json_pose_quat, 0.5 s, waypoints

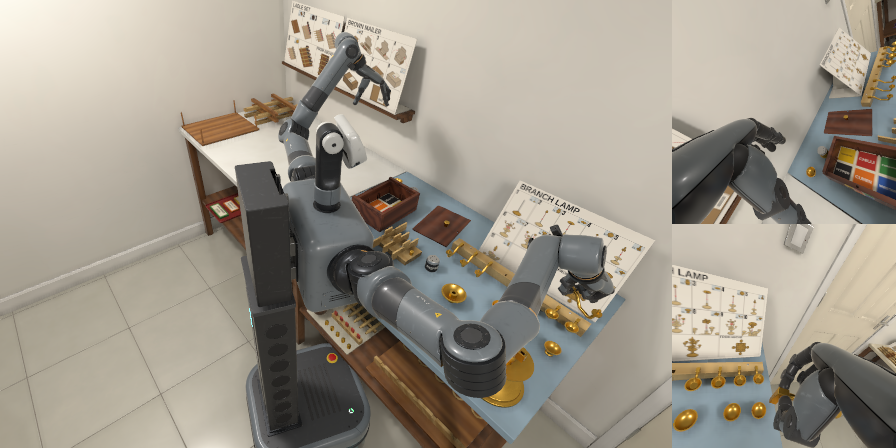R 575 -339 278, 3 22 -97, 96 -26 -3, 0, tips 17 35 107, 25 55 109, 6 44 64, -13 42 57. L 399 548 424, 0 0 -100, -98 20 0, 96, tips 17 13 122, 29 -106 123, 6 -107 125, -18 -107 121. Base. Camera -199 -720 966, 28 72 -63, 95 -32 5
{"right": {"position": [0.575, -0.339, 0.278], "rotation": [0.080, -0.791, -0.602, -0.078], "gripper": 0.000, "thumb": [0.017, 0.035, 0.107], "index": [0.025, 0.055, 0.109], "middle": [0.006, 0.044, 0.064], "ring": [-0.013, 0.042, 0.057]}, "left": {"position": [0.399, 0.548, 0.424], "rotation": [0.001, -0.633, 0.774, -0.002], "gripper": 0.096, "thumb": [0.017, 0.013, 0.122], "index": [0.029, -0.106, 0.123], "middle": [0.006, -0.107, 0.125], "ring": [-0.018, -0.107, 0.121]}, "base": [0.000, 0.000, 0.000]}

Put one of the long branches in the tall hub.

{"right": {"position": [0.468, -0.407, 0.214], "rotation": [0.092, -0.642, -0.759, -0.055], "thumb": [0.021, 0.053, 0.097], "index": [0.024, 0.037, 0.096], "ring": [-0.013, 0.041, 0.057]}}
